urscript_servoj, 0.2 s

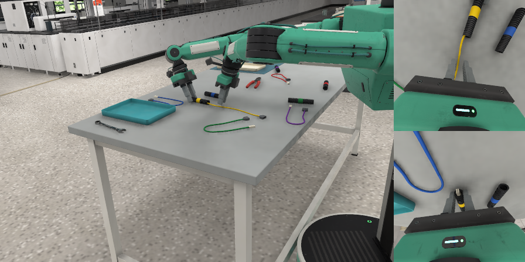R joints 84 28 -87 44 106 -101 54, 725 -282 15, -35 25 -90, -59 -81 0, 20. L joints 96 -5 -104 79 -96 67 60, 594 -191 31, 26 -15 -95, -46 -89 1, 18. Torso joints 594. Base. Camera 594 1148 466, 8 -92 -39, -100 -6 -6
servoj([1.4578, 0.4809, -1.5107, 0.7671, 1.8475, -1.7686, 0.9378]) # right
rq_move(208) # right
servoj([1.6797, -0.0833, -1.8156, 1.3803, -1.6778, 1.1643, 1.0431]) # left
rq_move(213) # left
set_torso([0.594])
set_base([0.000, 0.000, 0.0000])

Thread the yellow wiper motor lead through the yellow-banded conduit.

servoj([1.4576, 0.4805, -1.5107, 0.7655, 1.8475, -1.7689, 0.9365]) # right
rq_move(255) # right
servoj([1.6691, -0.0742, -1.8441, 1.4137, -1.7456, 1.1217, 1.1057]) # left
set_base([0.000, 0.000, 0.0002])
